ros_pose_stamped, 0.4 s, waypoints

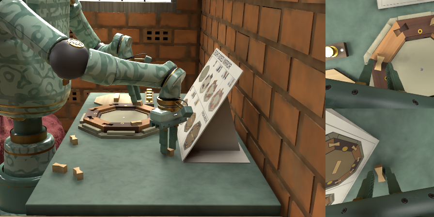R 524 -204 844, 1 0 -100, -59 -80 -1, 27. L 364 165 883, 27 -7 -96, -25 -97 0, 29. Base. Camera 611 -1245 1284, -10 95 -29, 99 11 2
right_pose: {position: {x: 0.5237, y: -0.2038, z: 0.8435}, orientation: {x: -0.950, y: 0.313, z: -0.002, w: 0.002}}
right_gripper: {position: 0.0267}
left_pose: {position: {x: 0.3635, y: 0.1654, z: 0.8831}, orientation: {x: 0.982, y: -0.125, z: 0.142, w: 0.017}}
left_gripper: {position: 0.0291}
base: {forward: 0.0000, left: 0.0000, turn_left: 0.000}

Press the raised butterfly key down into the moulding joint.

right_pose: {position: {x: 0.5235, y: -0.2035, z: 0.8432}, orientation: {x: -0.950, y: 0.313, z: -0.002, w: 0.002}}
left_pose: {position: {x: 0.3659, y: 0.1652, z: 0.8730}, orientation: {x: 0.982, y: -0.125, z: 0.142, w: 0.017}}
base: {forward: 0.0001, left: 0.0000, turn_left: 0.000}
